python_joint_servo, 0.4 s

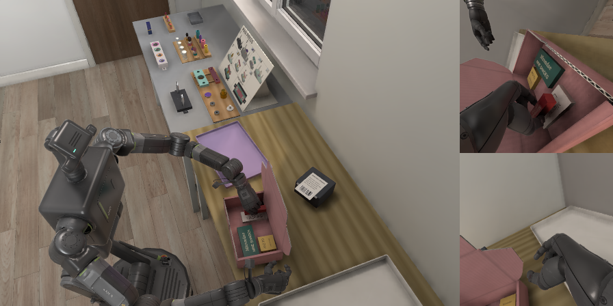R joints 58 29 -36 64 71 -45 43, 703 -174 1084, 22 81 -55, 97 -26 0, 14, tips 15 26 124, 15 67 125, 7 43 74, -10 40 66, -22 39 59. L joints 53 30 -51 79 63 -54 -53, 611 136 944, 46 11 -88, -25 97 -1, 8, tips 15 -31 124, 16 -63 125, 6 -45 62, -10 -42 56, -22 -42 51. Torso joints 375. Base. Camera 590 -699 2304, -6 65 -76, 100 7 -2
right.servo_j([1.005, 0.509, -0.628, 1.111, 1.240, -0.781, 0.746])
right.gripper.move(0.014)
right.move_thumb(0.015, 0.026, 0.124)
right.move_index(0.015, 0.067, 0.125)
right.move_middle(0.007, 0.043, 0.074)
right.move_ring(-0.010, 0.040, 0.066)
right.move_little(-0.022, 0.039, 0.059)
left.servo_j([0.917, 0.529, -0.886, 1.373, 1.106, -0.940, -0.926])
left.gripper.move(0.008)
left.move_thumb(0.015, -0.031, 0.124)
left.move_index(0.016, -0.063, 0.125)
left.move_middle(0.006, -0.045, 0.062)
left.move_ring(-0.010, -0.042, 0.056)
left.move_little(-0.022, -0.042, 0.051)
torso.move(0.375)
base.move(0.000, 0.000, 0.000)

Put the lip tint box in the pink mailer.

right.servo_j([1.006, 0.509, -0.628, 1.109, 1.240, -0.781, 0.744])
right.move_index(0.015, 0.068, 0.125)
right.move_little(-0.021, 0.039, 0.059)
left.servo_j([0.887, 0.520, -0.891, 1.344, 1.103, -0.899, -0.955])
left.gripper.move(0.000)
left.move_thumb(0.017, -0.043, 0.121)
left.move_index(0.017, -0.051, 0.122)
left.move_ring(-0.011, -0.043, 0.056)
left.move_little(-0.021, -0.041, 0.052)
